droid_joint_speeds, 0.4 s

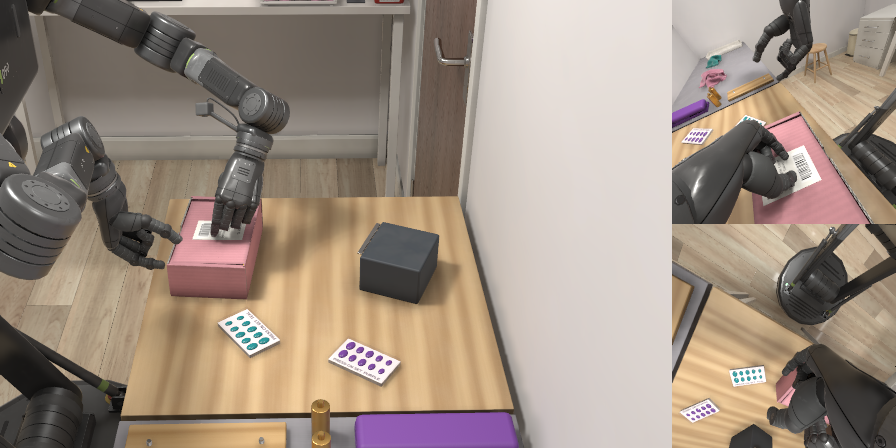R joints 71 52 -109 144 30 -80 -70, 308 -181 160, 86 -4 -50, -49 18 -85, 33, tips 15 13 124, 15 80 125, 6 43 74, -10 40 66, -22 39 60. L joints 52 21 -71 77 94 -73 -45, 371 1 84, -34 5 -94, 10 100 2, 9, tips 15 -30 125, 15 -64 125, 6 -44 74, -10 -40 66, -21 -39 59. Torso joints 387. Base. Camera 533 -1338 1000, 3 82 -57, 100 -4 1

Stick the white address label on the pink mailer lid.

[0.06, 0.01, -0.05, 0.00, 0.01, 0.03, 0.02, 0.65, 0.000, 0.000, 0.000, 0.000, 0.000, 0.000, 0.000, 0.000, 0.000, 0.000, 0.000, 0.000, 0.000, 0.000, 0.000, -0.07, 0.14, -0.02, 0.35, -0.07, 0.06, 0.21, 0.91, -0.002, 0.002, -0.002, 0.000, 0.000, 0.000, 0.000, 0.000, 0.000, 0.000, 0.000, 0.000, 0.000, 0.000, 0.000, 0.000, 0.000, 0.000, 0.000]
